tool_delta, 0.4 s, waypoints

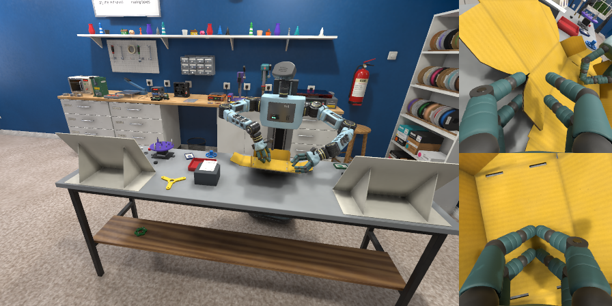R 242 612 1230, 41 89 -21, -45 0 -89, 0, tips 19 -6 130, 19 7 131, -19 7 129, -19 -7 129. L 380 574 1089, -89 45 -6, -25 -37 90, 25, tips 19 21 131, 19 -21 131, -19 -22 132, -19 20 131. Base. Camera 637, 1 42 91, 100 -2 0

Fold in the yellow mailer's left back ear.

R497500506501501500500t500501499i500496499m500497499r500502500 L527546533506490496501t500501500i500499500m500501499r500499500
